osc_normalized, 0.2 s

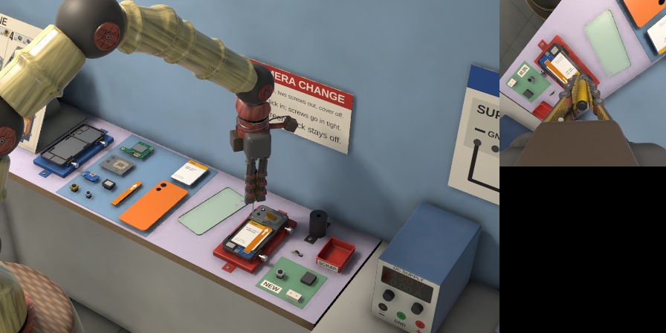R 643 -134 108, 0 0 -100, 57 82 0, 15. Camera -438 -1000 1280, 61 49 -62, 63 -78 0

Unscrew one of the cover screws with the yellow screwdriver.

[-0.003, -0.005, 0.005, 0.001, 0.003, -0.616, 1.00]
